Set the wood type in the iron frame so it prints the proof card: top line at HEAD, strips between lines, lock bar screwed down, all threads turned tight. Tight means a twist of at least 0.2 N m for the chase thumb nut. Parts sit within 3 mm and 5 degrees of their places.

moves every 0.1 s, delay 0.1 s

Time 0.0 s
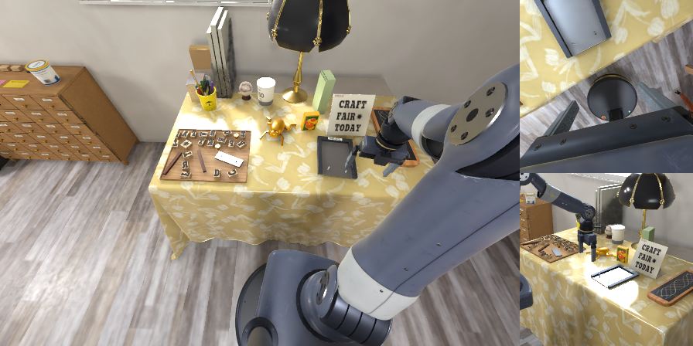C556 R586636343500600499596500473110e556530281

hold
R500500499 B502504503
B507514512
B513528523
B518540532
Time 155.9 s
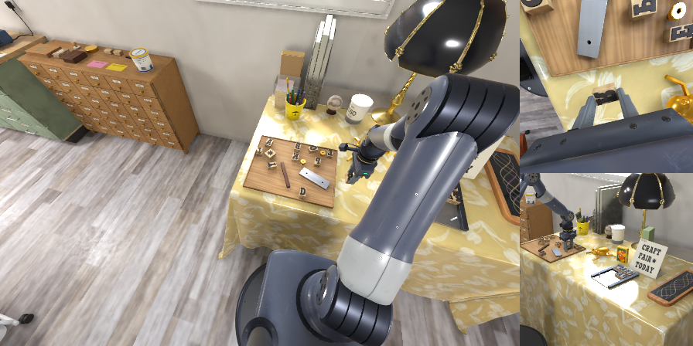C556 R598671357499600501518500598041e572549307

R568500491500505499500
R569499491500505499500
R568499492500504499500
R566500492500504500500
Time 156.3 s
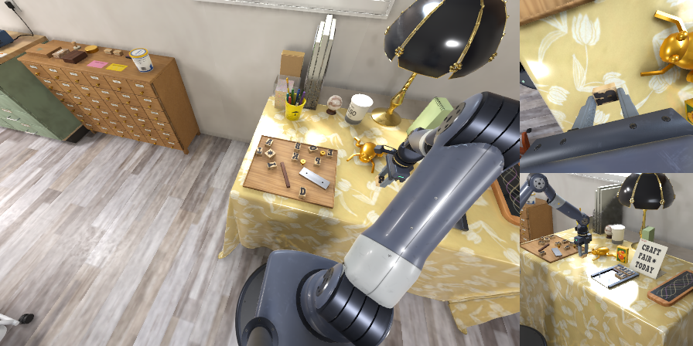C556 R625671354500600500525500597041e584554306

R566500491500505500500
R568499491500505499500
R564499492500505499500
R562500492500505499500
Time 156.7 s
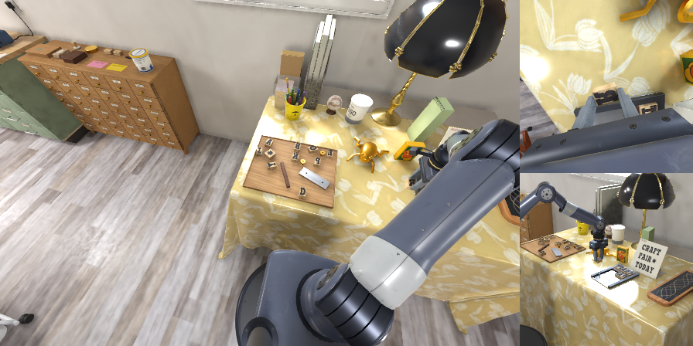C556 R657671351499600500532500595041e603569303

R556500492500504499500
R546499494500503499500
R534499496
R523501497501502500500
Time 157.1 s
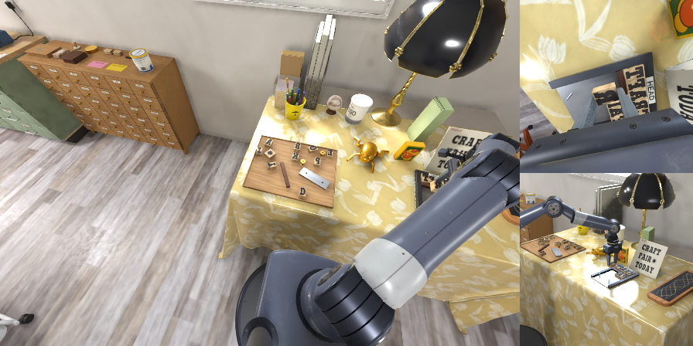C556 R678671348500600500537500593041e613586302

R512504498
R505508499
R501508499
R500506499
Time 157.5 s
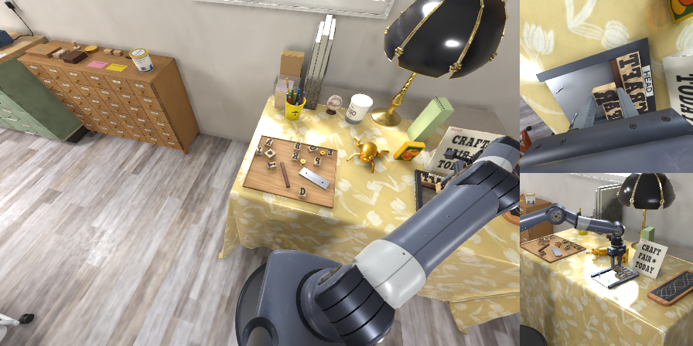C556 R682674348499600501538500593041e615592302

R499502500
hold
hold
R499499499
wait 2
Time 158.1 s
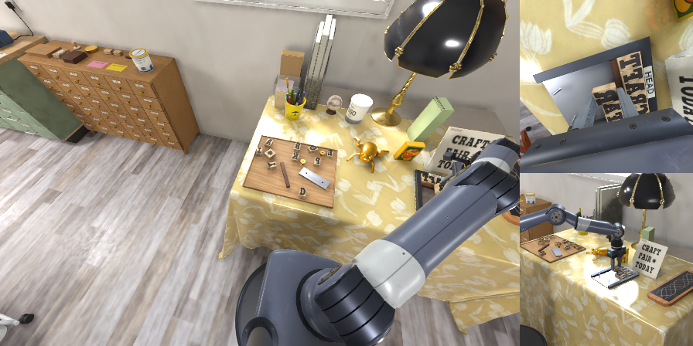C556 R682675348499600501538500593041e615592302

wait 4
R498499500
hold
hold
R499499499
hold
hold
R500502498
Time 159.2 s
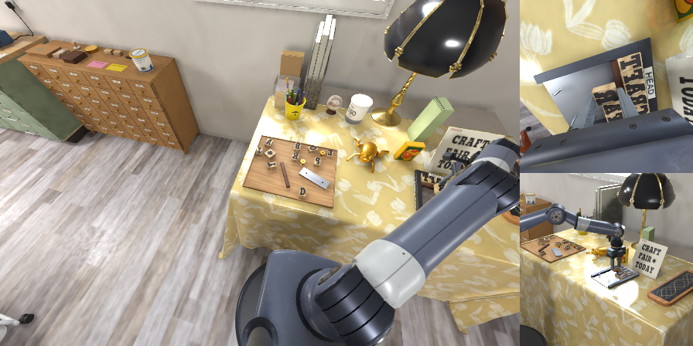C556 R681675348499600501538500593041e615591302

R500506498500499500500
R500510498
R499512499
R499512499
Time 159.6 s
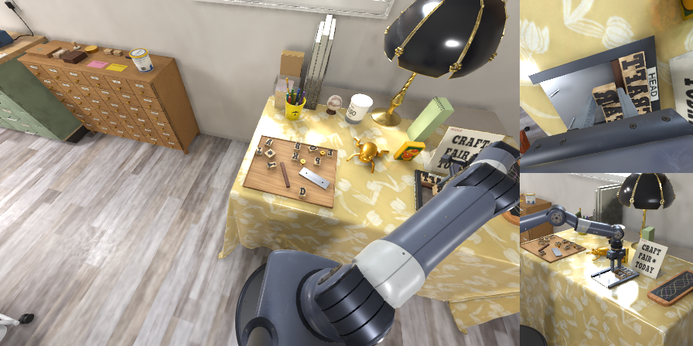C556 R681680348499600501537500593041e616594302

R500509500500500499500
R501505500
R501502500
R502500500
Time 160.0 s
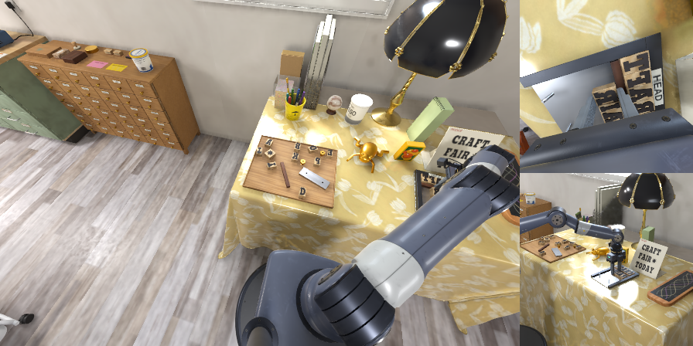C556 R682683348500600500537500593041e616596302

R502500500
hold
hold
R500500500500500500510
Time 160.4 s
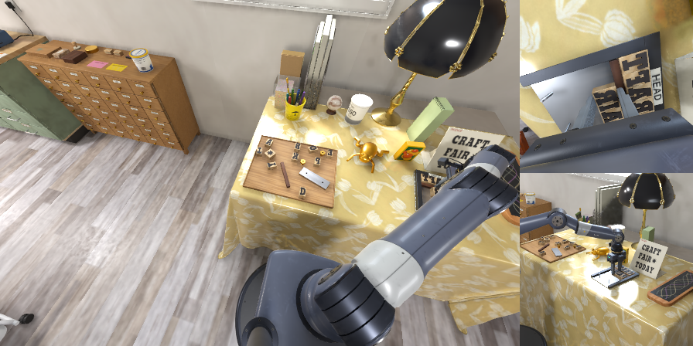C556 R683683348500600500537500593041e617597302

R500499499500500500505
hold
R499497499
R499493500
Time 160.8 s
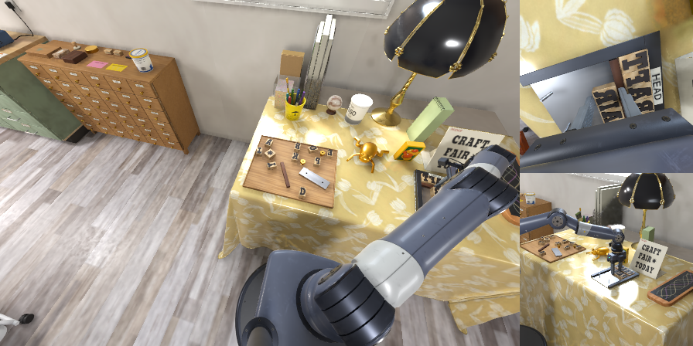C556 R683683348499600500537500593046e617597302

R499488500
R497484500
R493482501500501500508
R481487505500502500500
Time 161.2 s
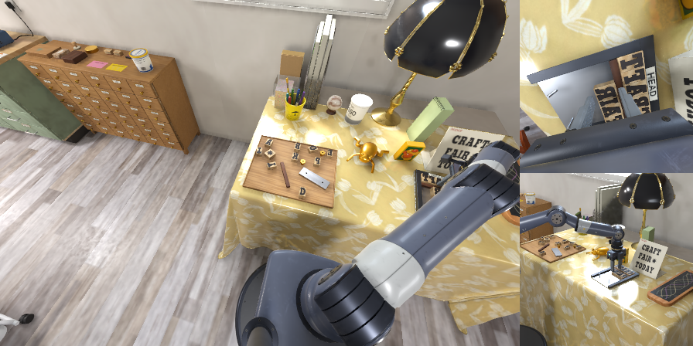C556 R682678348500600500537500593046e616594302

R467494510500502500500
R453498514500503500500
R443498517500504500500
R440498518500505500500
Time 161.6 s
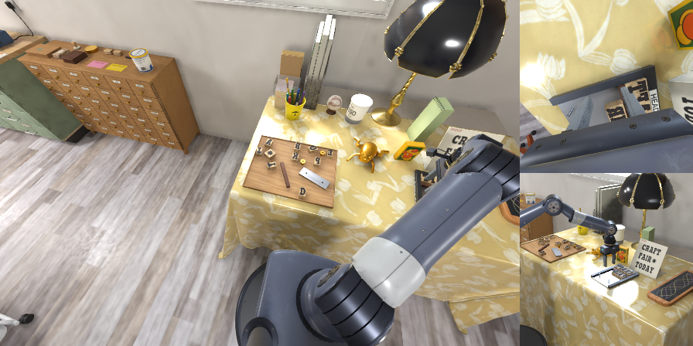C556 R666675353500600500541500591054e609581304

R437499519500505500500
R436499519500505500500
R436499519500505501500
R438499519500505501500
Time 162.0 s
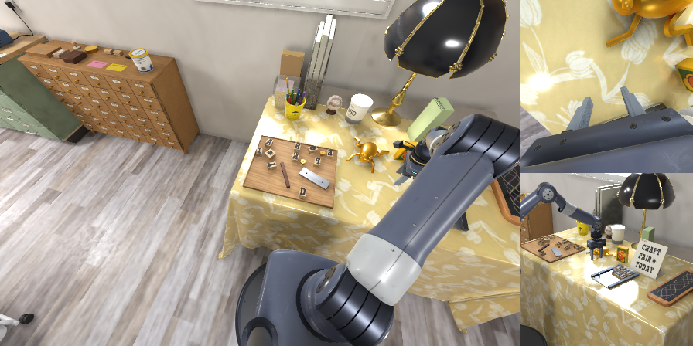C556 R635675362500600500549500587054e592565311

R437499519500504501500
R438499518500504500500
R437499519500505500500
R437499519501505501500
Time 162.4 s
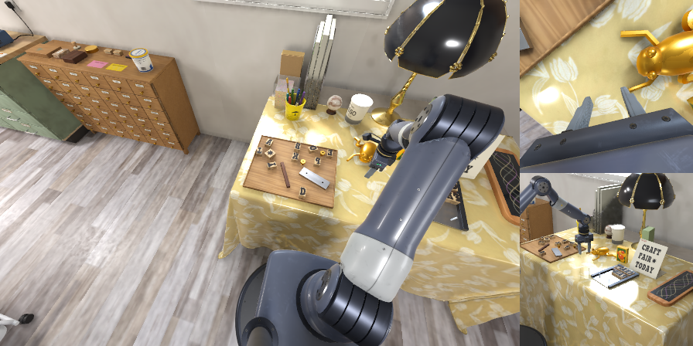C556 R607675371501600500555500583054e577560316

R439499518501505501500
R438499518500505501500
R438499518500504501500
R438499518500504501500
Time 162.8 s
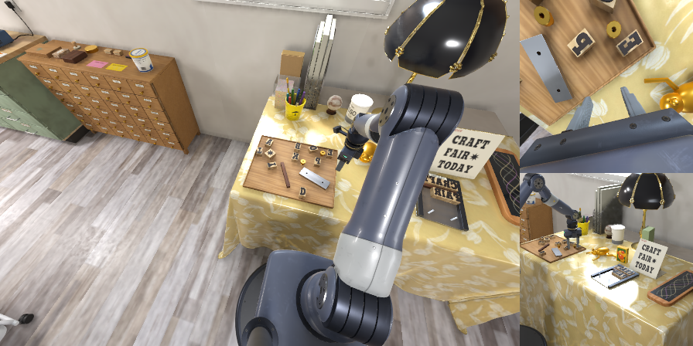C556 R583675378500600500561500580054e566558319

R438499519500505501500
R437499519500505501500
R437499518500504500500
R439499518501504500500
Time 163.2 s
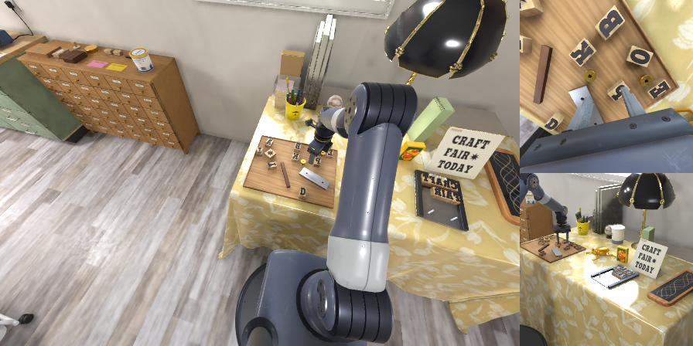C556 R555675387500600500566500575054e552560324

R439499518501505501500
R441499517500505501500
R443499516500504501500
R450499514500503501500
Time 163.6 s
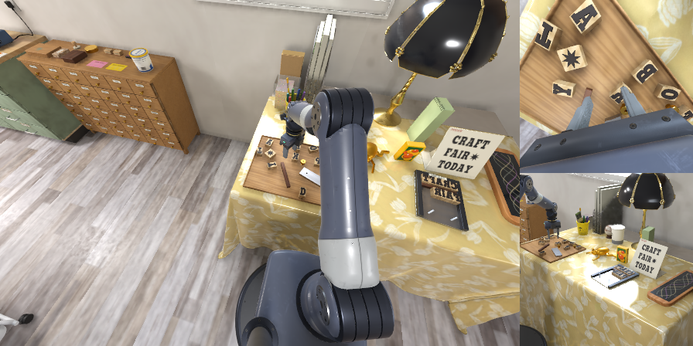C556 R529675395500600500571500570054e537564327

R459498511500503501500
R471498508
R481500505501501500500
R490502503501501500500
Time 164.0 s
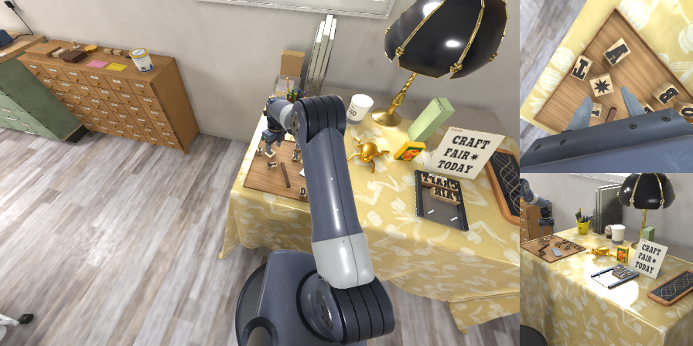C556 R513675400500600500574500568054e528570330

R496505500
R500505499
R501503499
hold
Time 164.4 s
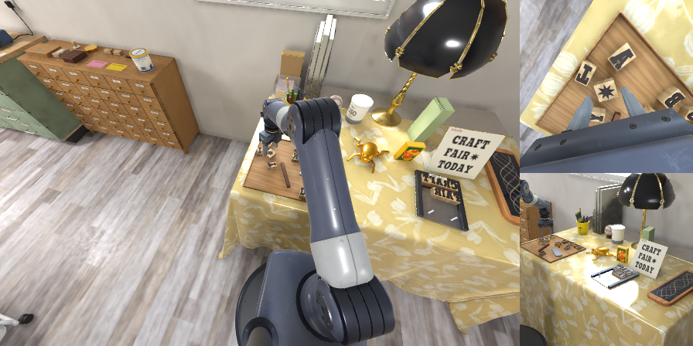C556 R511677401500600500574500567054e526573331

R501500499
hold
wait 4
R502498499
hold
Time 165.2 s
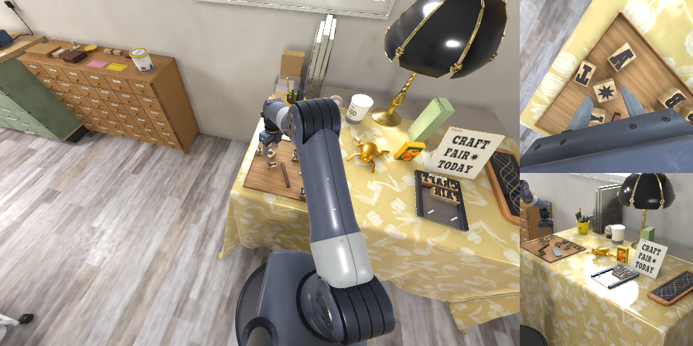C556 R511677401500600501574500567054e526573331

hold
hold
R500503498
R500507498
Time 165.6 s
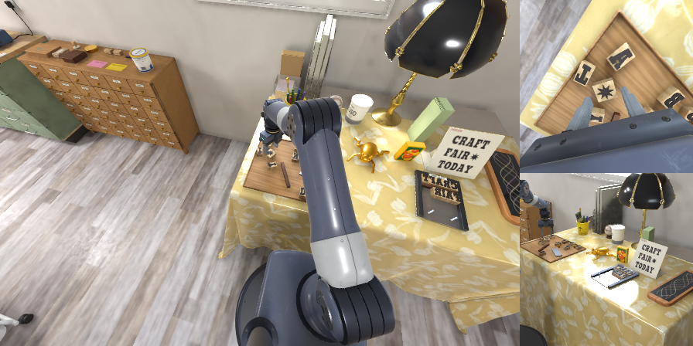C556 R511678401500600501574500567054e526573331

R501511499
R501512499
R501509499
R501504499
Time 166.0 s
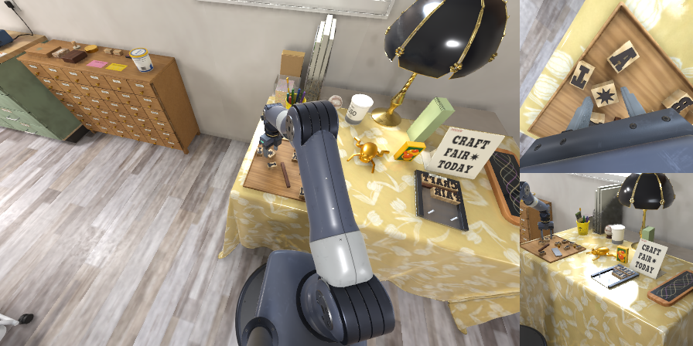C556 R511682400500600500574500567054e526575332

R501501499
hold
R500499499500500500481
hold
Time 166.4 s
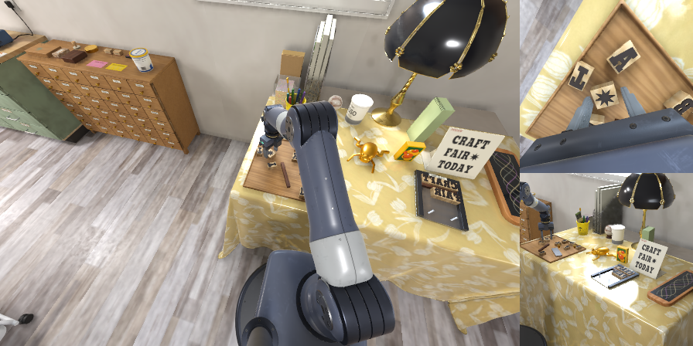C556 R511683400500600500574500567052e526576332

hold
hold
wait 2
R501493499
R501485499
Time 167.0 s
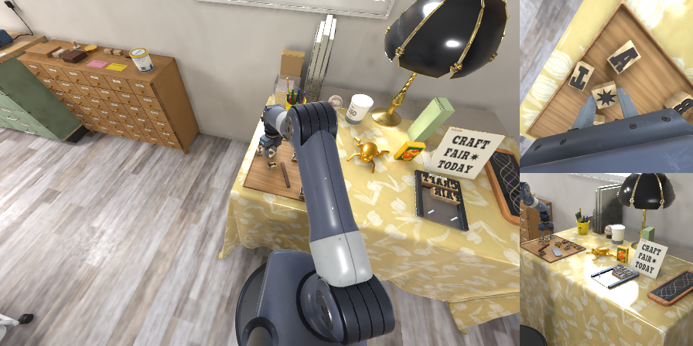C556 R511683400500600500574500567041e526576332

R503474498
R507469497
R518476493500499500500
R532487489500497500500
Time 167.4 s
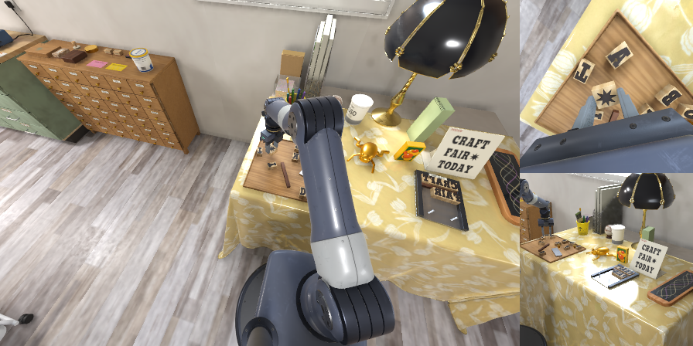C556 R513674400500600501574499567041e527570330

R547495485500496500500
R558497483500496500500
R564499480500495500500
R564499480500495500500
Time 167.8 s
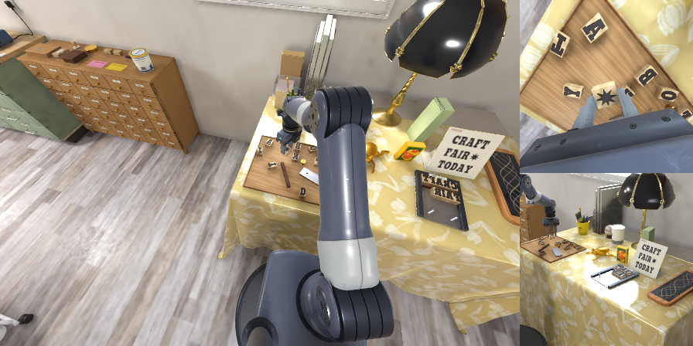C556 R535670393499600501570500572041e541560325

R564499479499495499500
R565499479500495499500
R565500479500495499500
R565499480500495499500
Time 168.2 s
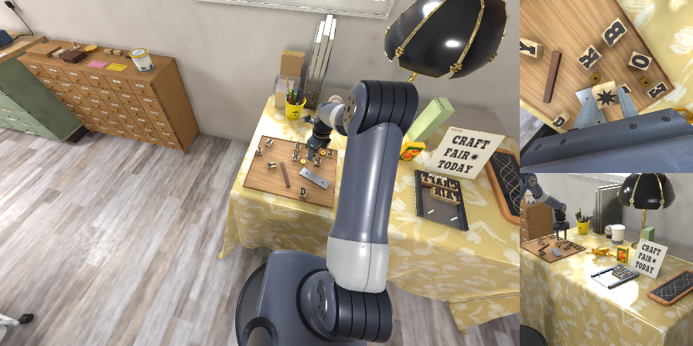C556 R560671386499600500565500576041e552557322

R565499479500495499500
R564499479500495500500
R564499479500495500500
R564500480500495499500
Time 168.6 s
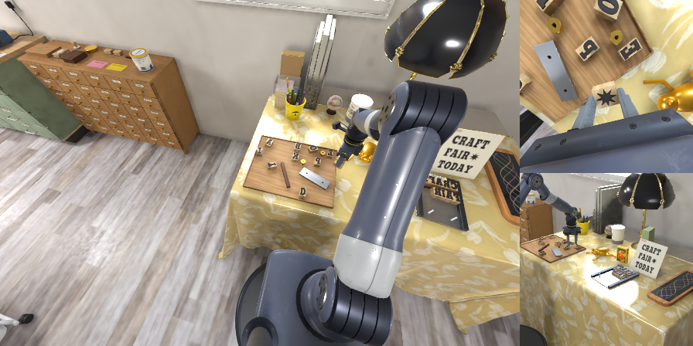C556 R591671376499600500558500582041e571556316

R564500480500495499500
R564500479500495499500
R563499480500495499500
R563499480500495499500
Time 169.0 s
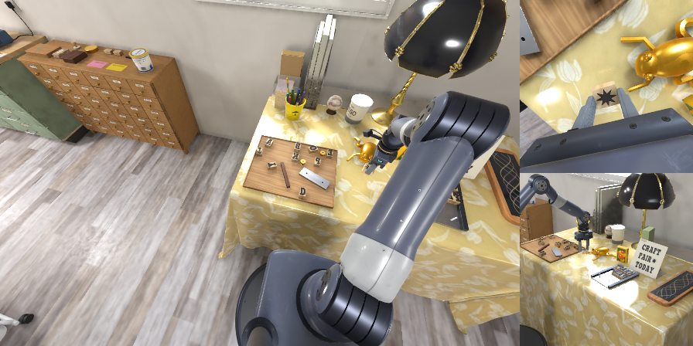C556 R616671368499600501552500585041e581559312

R565499479500495499500
R562499480500495500500
R562500480500495500500
R557500481500496499500
